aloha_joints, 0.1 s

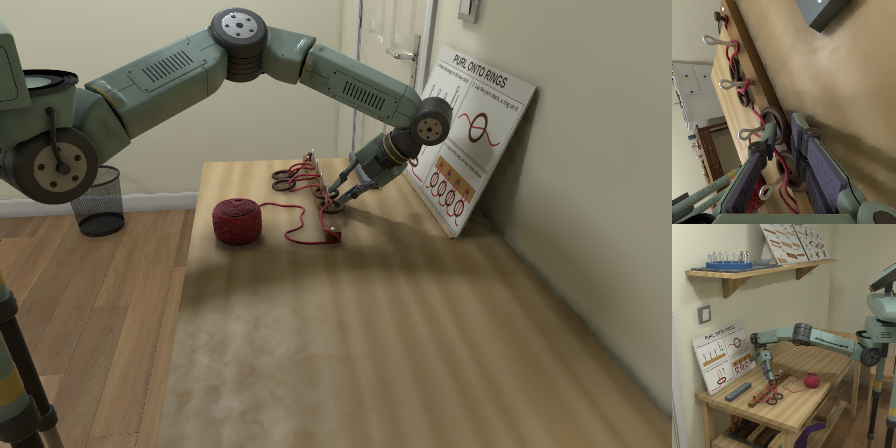R joints -16 112 119 75 68 113 -78, 729 -19 36, -36 60 -72, 37 -61 -69, 18. Torso joints 585. Base. Camera 194 -746 462, 51 71 -49, 82 -57 4
[-0.288, 1.951, 2.084, 1.311, 1.194, 1.971, -1.367, 0.15, 0.585, 0.000, 0.000, 0.000]

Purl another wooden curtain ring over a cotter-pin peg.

[-0.285, 1.949, 2.085, 1.306, 1.195, 1.972, -1.364, 0.00, 0.585, 0.000, 0.000, 0.000]
